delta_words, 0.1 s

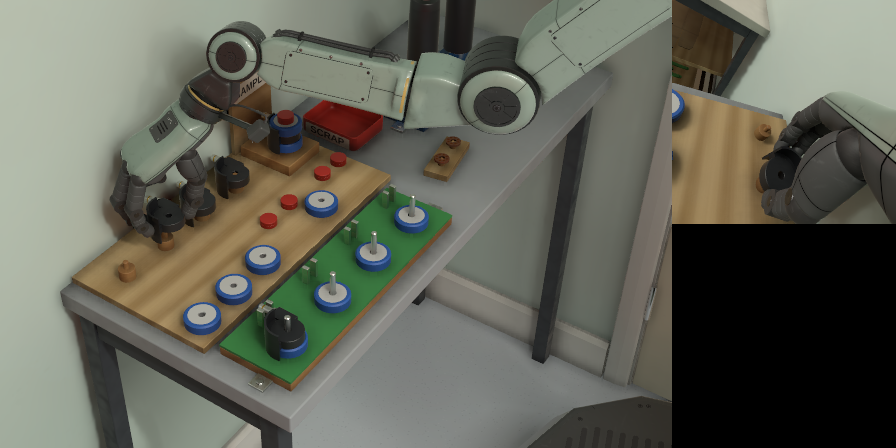R -239 996 1204, -3 100 6, -91 0 -42, 43, tips 19 25 148, 31 87 150, 8 87 150, -13 49 75. Base. Camera 1071, 0 64 77, 100 0 0

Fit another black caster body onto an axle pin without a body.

R right 32 up 12 near 17 tipaway 0 close 15t502519497i499490499m500491498r500500497 B500500500
